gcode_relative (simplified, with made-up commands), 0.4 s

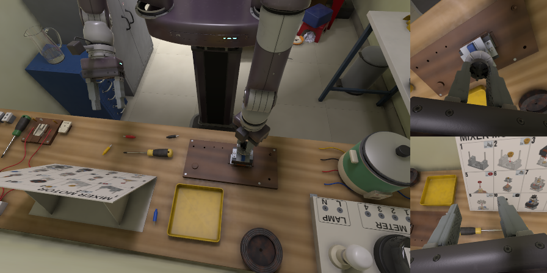R 423 -244 301, 76 14 -64, 18 -98 0, 58. L 419 154 153, 1 -1 -100, 65 76 0, 28. Base. Camera 738 89 738, -49 -10 -87, -14 99 -4

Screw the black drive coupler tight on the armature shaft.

T1 G91 G1 X0.0 Y-0.3 Z-0.1
T2 G91 G1 X0.5 Y-0.7 Z-0.1 A0.5 B0.3 C-50.6 S0.0
